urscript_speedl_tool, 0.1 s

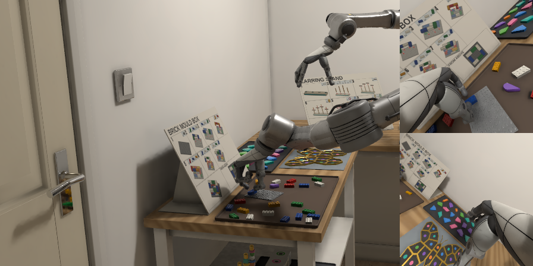R 427 232 2015, 0 100 0, -97 0 23, 104, tips 9 -10 133, 25 112 135, 7 113 135, -11 113 131. L 129 503 1586, 0 100 0, 80 0 -60, 7, tips 17 -35 122, 18 -68 124, 7 -47 78, -11 -43 69. Camera 528, -1 19 98, 100 6 0

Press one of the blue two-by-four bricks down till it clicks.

speedl(in_tool([0.000, 0.000, 0.000, 0.00, 0.00, 0.00]), a=5) # right
rq_move(0) # right
set_thumb([0.000, 0.000, 0.000]) # right
set_index([0.000, 0.000, 0.000]) # right
set_middle([0.000, 0.000, 0.000]) # right
set_ring([0.000, 0.000, 0.000]) # right
speedl(in_tool([0.001, 0.000, 0.000, 0.00, 0.00, 0.00]), a=5) # left
rq_move(241) # left
set_thumb([-0.005, -0.010, 0.000]) # left
set_index([0.001, 0.017, 0.002]) # left
set_middle([0.000, 0.000, 0.000]) # left
set_ring([0.000, 0.000, 0.000]) # left
